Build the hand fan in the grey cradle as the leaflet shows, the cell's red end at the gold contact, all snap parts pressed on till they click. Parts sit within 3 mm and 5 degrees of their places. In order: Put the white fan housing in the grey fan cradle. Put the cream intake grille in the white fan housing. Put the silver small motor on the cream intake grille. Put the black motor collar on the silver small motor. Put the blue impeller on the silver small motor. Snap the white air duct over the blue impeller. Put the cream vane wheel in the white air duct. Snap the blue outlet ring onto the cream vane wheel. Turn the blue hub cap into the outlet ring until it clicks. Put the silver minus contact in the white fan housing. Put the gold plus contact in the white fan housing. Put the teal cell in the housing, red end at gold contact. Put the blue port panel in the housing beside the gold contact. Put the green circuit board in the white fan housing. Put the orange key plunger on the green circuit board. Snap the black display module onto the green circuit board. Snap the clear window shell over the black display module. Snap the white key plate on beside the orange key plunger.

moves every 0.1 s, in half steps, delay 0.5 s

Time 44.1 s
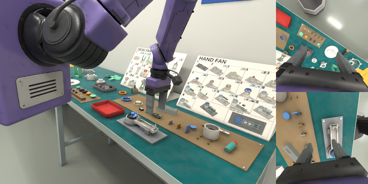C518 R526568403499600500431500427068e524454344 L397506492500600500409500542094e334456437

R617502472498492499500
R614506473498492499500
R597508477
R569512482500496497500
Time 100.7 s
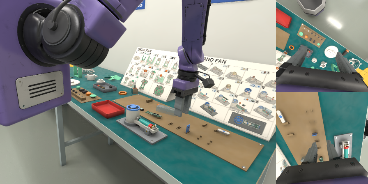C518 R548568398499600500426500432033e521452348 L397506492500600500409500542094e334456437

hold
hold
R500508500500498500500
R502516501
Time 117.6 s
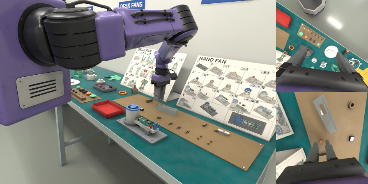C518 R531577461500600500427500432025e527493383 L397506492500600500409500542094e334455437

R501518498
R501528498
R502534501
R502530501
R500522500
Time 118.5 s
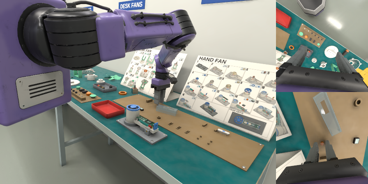C518 R532583461500600500427500432025e527496384 L397506492500600500409500542094e334455437

hold
R500500500500500500475
hold
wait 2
R500492500
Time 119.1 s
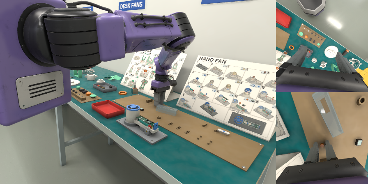C518 R532585461500600500427500432025e527497384 L397506492500600500409500542094e334455437

R500478500
R496458488
R487440466
R477436439
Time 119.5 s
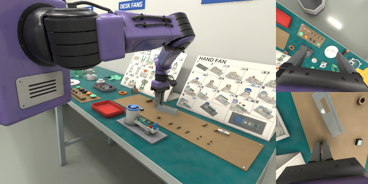C518 R532585461500600500427500432011e527497384 L397506492500600500409500542094e334455437

R466446413
R459460395
R454466387
R456466386
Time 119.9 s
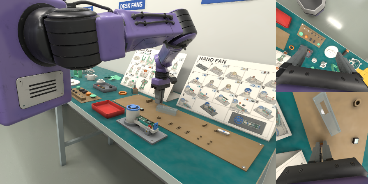C518 R531579459501600500427501432011e529492381 L397507492500600500409500542094e334455437

R456466386
R456468386
R453468386
R454470387
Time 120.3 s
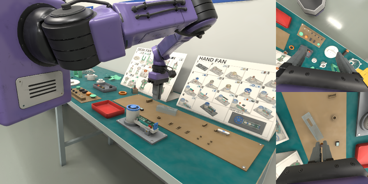C518 R524570442501600501427501432011e536484365 L397506492500600500409500542094e334455437

R454472387
R461494399
R467524418
R477548445
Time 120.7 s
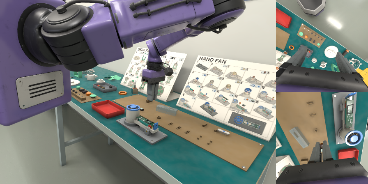C518 R516564422501600501427501432011e540481346 L397506492500600500409500542094e334455437

R488552472
R495538489
R498520496
hold
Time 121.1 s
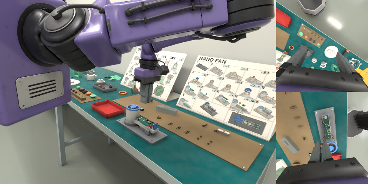C518 R509562404500600501427501432011e542487329 L397506492500600500409500542094e334455437

hold
hold
hold
R502510501
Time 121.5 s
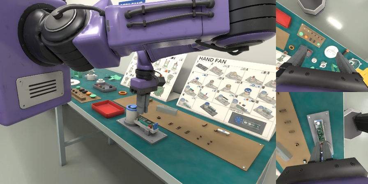C518 R508570401500600500427500432011e542490328 L397506492500600500409500542094e334455437

R500520500
R500524500
R500520500
R500512500
R500506500
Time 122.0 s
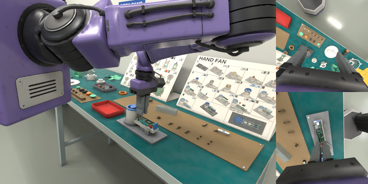C518 R508570400500600500427500432011e542490328 L397506492500600500409500542094e334455437

hold
hold
hold
R500500500500500500510
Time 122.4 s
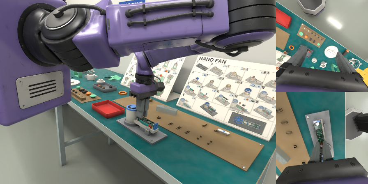C518 R508574400500600500427500432011e542491329 L397506492500600500409500542094e334455437

R500500500500500500508
hold
hold
R500492500
R500478500
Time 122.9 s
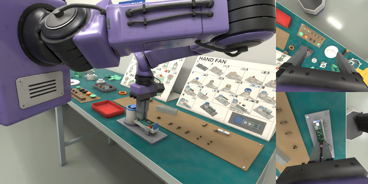C518 R508574400500600500427500432011e542491329 L397506492500600500409500542094e334455437

R499456504
R500432514500502500500
R502436543500504500500
R503468576500508500500
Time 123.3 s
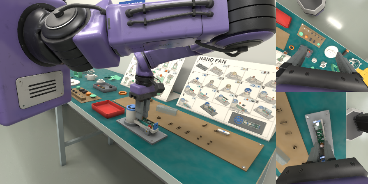C518 R508574401500600500427500432019e542491329 L397506492500600500409500542094e334455437

R505504604500510500509
R503524617499510502500
R501530620500510500500
R500532618502510501500
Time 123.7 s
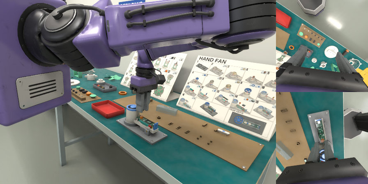C518 R508564403500600500426500433019e542488329 L397506492500600500409500542094e334455437

R501536610502510501500
R502544602502510501500
R502548577503508500500
R503546548
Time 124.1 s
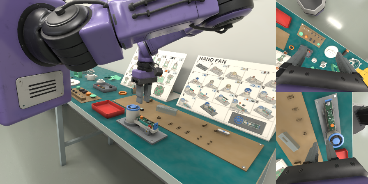C518 R509566423500600499422500437028e539480351 L397506492500600500409500542094e334455437

R502534521
R503518507
hold
R500502500
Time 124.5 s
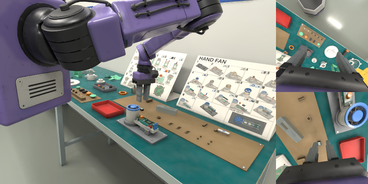C518 R509573441500600499419499442028e534484369 L397506492500600500409500542094e334455437

hold
hold
R500508500
R500518500500502500500
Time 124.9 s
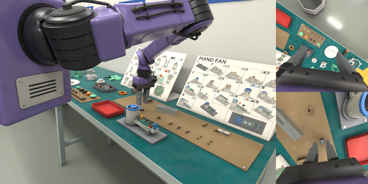C518 R509577444500600500418500443028e533486372 L397506492500600500409500542094e334455437

R500528500
R500532500500502500500
R500528500
R500520500
R500510500
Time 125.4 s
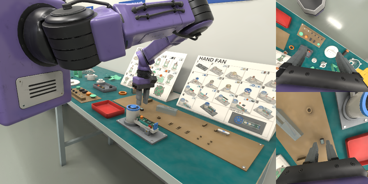C518 R509578444500600500418500443028e533487372 L397506492500600500409500542094e334455437

hold
hold
hold
R498500499500500500478
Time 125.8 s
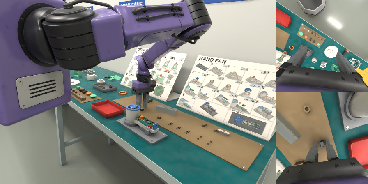C518 R509584444500600500418500443028e533489374 L397506492500600500409500542094e334455437

hold
R500500500
hold
R500494500
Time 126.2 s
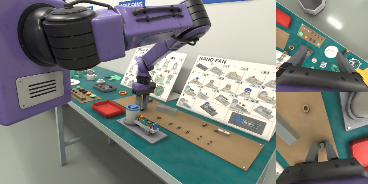C518 R509584444500600500418500443028e533489374 L397506492500600500409500542094e334455437

R501480498
R503468482
R505460452500496500500
R506460421500494500500
R510464399500492500500
R512468389497490500500
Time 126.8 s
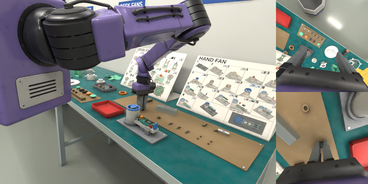C518 R509584444500600500418500443013e533489373 L397506492500600500409500542094e334455437

R513470384497490500500
R512470386497490500500
R512472386498490499500
R511474388498490499500
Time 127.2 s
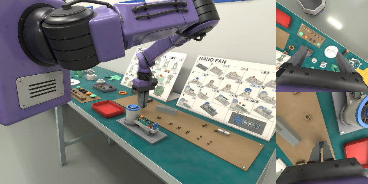C518 R510576432500600501419501441013e537485361 L397506492500600500409500542094e334455437

R511478390497490500500
R507490410497492500500
R502506438
R500514466
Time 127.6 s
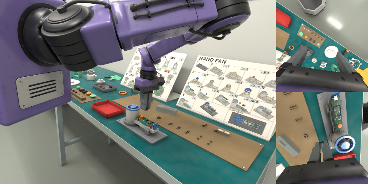C518 R513571412500600501423501436013e542486338 L397506492500600500409500542094e334455437

R500510486497498498500
hold
hold
hold
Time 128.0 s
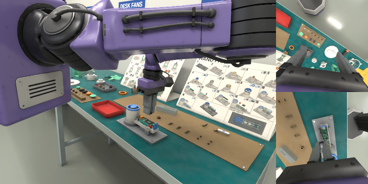C518 R514568395499600501426500433013e541501316 L398506492500600500409500542094e334456437

R501510498
R501520498
R500526500
R500526500
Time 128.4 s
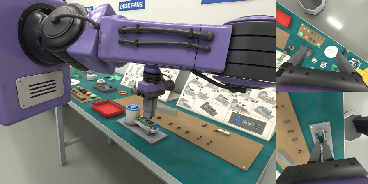C518 R514570394500600500427500432013e540504315 L397506492500600500409500542094e334455437

R500524500
R500522500
hold
hold
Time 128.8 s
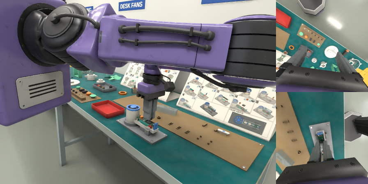C518 R514572393500600500427500432013e540503315 L397506492500600500409500542094e334455437

R501514498
R501506498
R501500498
R501494498
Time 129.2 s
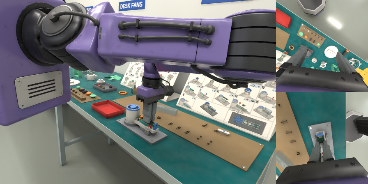C518 R514574394501600500427501432013e541502316 L397506492500600500409500542094e334455437

R500492500
hold
hold
hold
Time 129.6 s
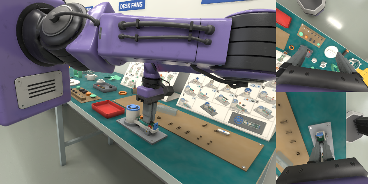C518 R514574394501600500427500432013e540503316 L397507492500600500409500542094e334456437

hold
R501504498
R501506498500500500510
R500506500500500500508
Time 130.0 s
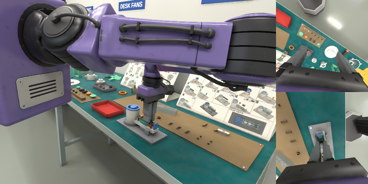C518 R514573394500600500427500432013e540503315 L397506492500600500409500541094e334455437

hold
hold
R500498500
R500484500
R500468503500494500500
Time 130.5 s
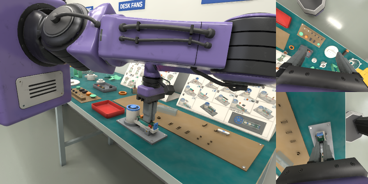C518 R514573394500600500427500432023e540503315 L397506492500600500409500542094e334455437

R508464516500466500500
R517470531500434500500
R523486543500410500500e507424549
R526498550500398500522
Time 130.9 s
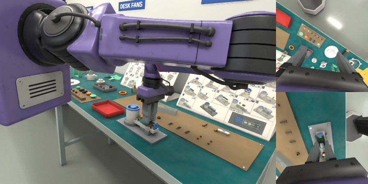C518 R514573394500600500427500432021e540503315 L397506492500600500409500542094e334455437

R525504552500394500500
R526504553500394500500
R526506553502394501500
R528506551502394501500
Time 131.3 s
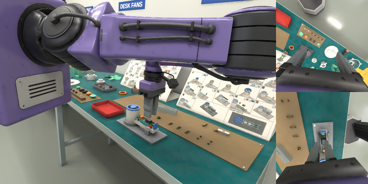C518 R516568397500600500446500416021e541496320 L397506492500600500409500542094e334455437

R528506551502392501500
R528506551500392500500
R526506553500392500500
R526506553503394500500
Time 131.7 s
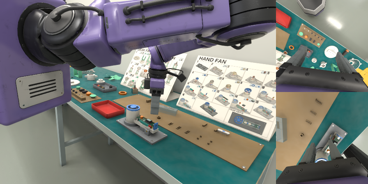C518 R521568406501600499509499400043e541485331 L397506492500600500409500542094e334455437

R528506551502394501500
R528506551502392501500
R528506551502392501500
R526506553503392500500
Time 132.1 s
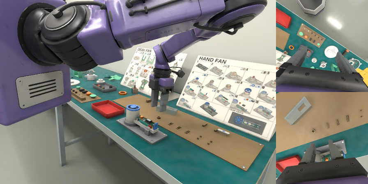C518 R526570415500600499569499428043e540480342 L397506492500600500409500542094e334455437

R525506552503392500500
R526506550501392498500
R528508551500394500500
R526510550500396500500
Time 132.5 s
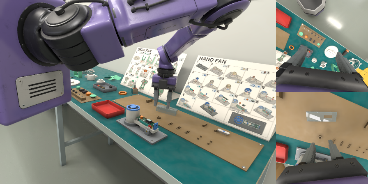C518 R531571425500600499599500486043e539480351 L397506492500600500409500542094e334455437

R520514541502414501500
R515516530502436501500
R508512516502464501500
hold
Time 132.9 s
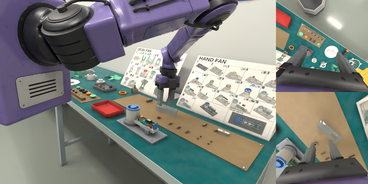C518 R535572434500600500586500550043e537481360 L397506492500600500409500542094e334455437

R502502501501496498500
R500500500
hold
R500500500
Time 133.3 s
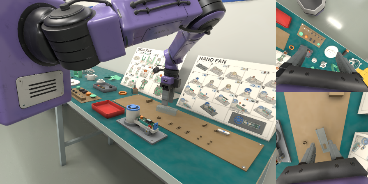C518 R539574441499600500552501586043e535484366 L397506492500600500409500542094e334455437

R500508497
R500518497
R500530497
R501536498
